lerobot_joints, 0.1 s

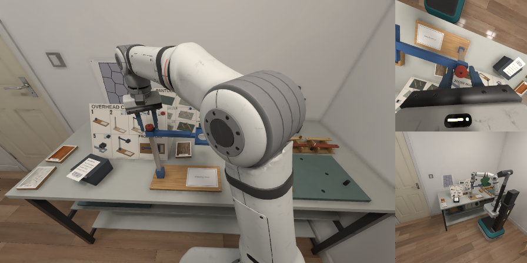R joints -42 15 79 0 85 -163, 440 346 315, -1 0 -100, -42 91 0, 38. Torso joints 367. Base. Head 2 38. Camera 10 153 632, 79 3 -62, 4 -100 0
{"j1.pos": -42.2, "j2.pos": 15.5, "j3.pos": 79.5, "j4.pos": 0.2, "j5.pos": 85.3, "j6.pos": -162.7, "grip.pos": 35, "t1.pos": 367.5, "forward.pos": 0.0, "left.pos": 0.0, "turn_left.pos": 0.0, "pan.pos": 2.0, "tilt.pos": 38.0}

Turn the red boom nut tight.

{"j1.pos": -42.2, "j2.pos": 15.5, "j3.pos": 79.5, "j4.pos": 0.3, "j5.pos": 85.2, "j6.pos": -144.2, "grip.pos": 0, "t1.pos": 367.4, "forward.pos": 0.0, "left.pos": 0.0, "turn_left.pos": 0.0, "pan.pos": 2.1, "tilt.pos": 38.0}
